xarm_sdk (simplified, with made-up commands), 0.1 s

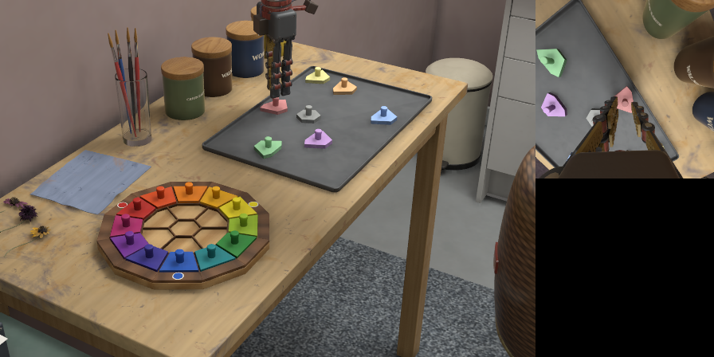R 681 -407 915, 1 -1 -100, 64 -77 1, 27. Base. Camera 339 1233 1721, 18 -83 -53, -98 -21 0
arm.set_servo_cartesian([680.5, -407.3, 915.1, 179.4, 0.1, 39.4])
arm.set_gripper_position(173)
base.move(0.0, 0.0, 0.0)

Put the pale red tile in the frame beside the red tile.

arm.set_servo_cartesian([681.3, -406.9, 907.1, 179.4, 0.1, 39.4])
